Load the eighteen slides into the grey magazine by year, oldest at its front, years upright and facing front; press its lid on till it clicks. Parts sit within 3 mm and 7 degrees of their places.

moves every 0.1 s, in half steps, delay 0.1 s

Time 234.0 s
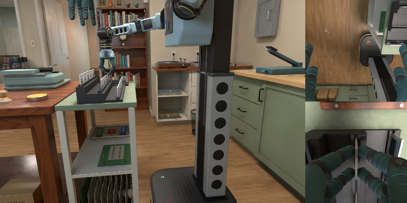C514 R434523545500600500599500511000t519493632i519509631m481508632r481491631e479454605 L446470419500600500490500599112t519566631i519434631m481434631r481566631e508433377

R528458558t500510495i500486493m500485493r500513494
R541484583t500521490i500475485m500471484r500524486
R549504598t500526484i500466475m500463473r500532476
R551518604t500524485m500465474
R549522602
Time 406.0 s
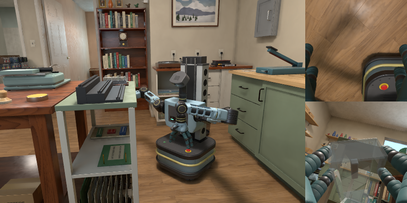C514 R430572660532433433406471484060t519462631i519538631m481540631r481463631e477594736 L539630527500600500428500570112t519566631i519434631m481434631r481566631e613593534

R474404508469504466500
R477410506470502467500
R481416504470502467500
R486420500471502469500
R489424495472502471500
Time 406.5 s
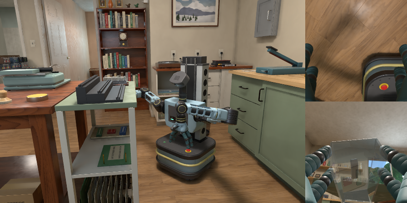C514 R424551662511414450401493490060t519462631i519538631m481540631r481463631e478595737 L539630527500600500428500570112t519566631i519434631m481434631r481566631e612593534

R494428492472500471500
R500436483474500474500
R509446471478500476500
R513460449486500483500
R514474429
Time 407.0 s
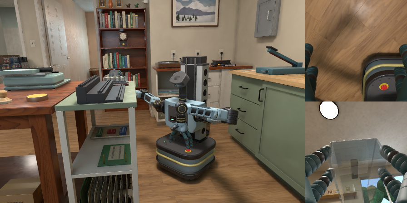C514 R422536660492406467401512491060t519462631i519538631m481540631r481463631e475598736 L539630527500600500428500570112t519566631i519434631m481434631r481566631e612593534

R513488410
R512502399
R513514396
R513522400
R512526416
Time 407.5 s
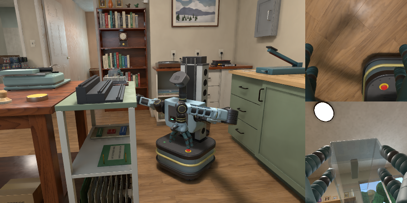C514 R424534640487405470402516490060t519462631i519538631m481540631r481463631e459610723 L539630527500600500428500570112t519566631i519434631m481434631r481566631e613593534

R509526435
R506522459
R504514478
hold
R502502499
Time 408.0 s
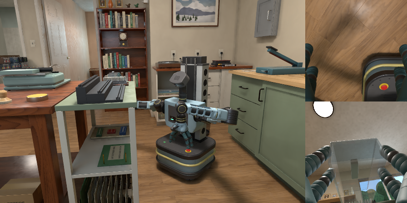C514 R426539627488405470402516490060t519462631i519538631m481540631r481463631e452619712 L539630527500600500428500570112t519566631i519434631m481434631r481566631e613593534

hold
hold
hold
R502500499
R502504496
R501508494
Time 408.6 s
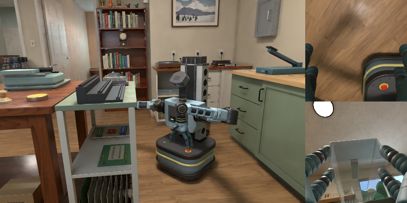C514 R426539627488405470402516490060t519462631i519538631m481540631r481463631e452619712 L539630527500600500428500570112t519566631i519434631m481434631r481566631e613593534

R501510494
R502512496
R503512498
R503512498
R502510499
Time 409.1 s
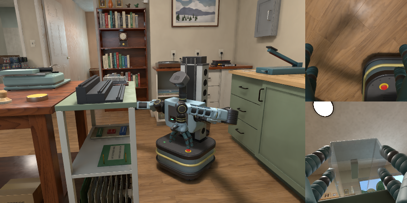C514 R426542625488405470402516490060t519462631i519538631m481540631r481463631e451620711 L539630527500600500428500570112t519566631i519434631m481434631r481566631e613593534

R501508502
R501506502
R501506502
hold
R503504500
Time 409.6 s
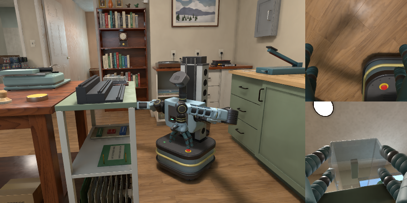C514 R426544625488405470402516490060t519462631i519538631m481540631r481463631e452620712 L539630527500600500428500570112t519566631i519434631m481434631r481566631e613593534

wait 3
Rt500512499i500481497m500481498r500518497
Rt500503500i500496500m500496500r500504500
Rt500498500i500502500m500502500r500498500
Rt500496500i500503500m500503500r500496500
Rt500494500i500506500m500506500r500493500
Rt500486500i500514500m500514500r500485500
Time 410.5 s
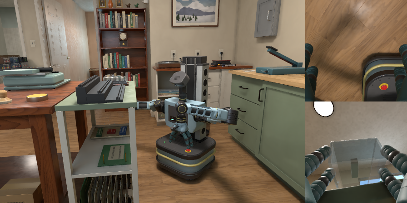C514 R426545625488405470402515490065t519459631i519541631m481542631r481460631e452620712 L539630527500600500428500570112t519566631i519434631m481434631r481566631e613593534

R501498502t500490500i500511500m500510500r500488500
Ri500507500m500506500r500493500
Rm500501500
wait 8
R501500504
R500504514
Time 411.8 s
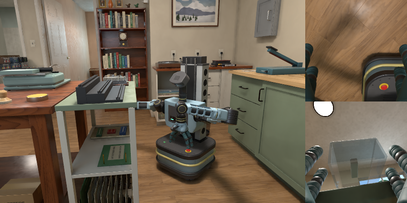C514 R426545625488405470402516490088t519448631i519552631m481553631r481448631e452620712 L539630527500600500428500570112t519566631i519434631m481434631r481566631e613593534

R499506533
R495508552
R494506575
R493504588
R495500594
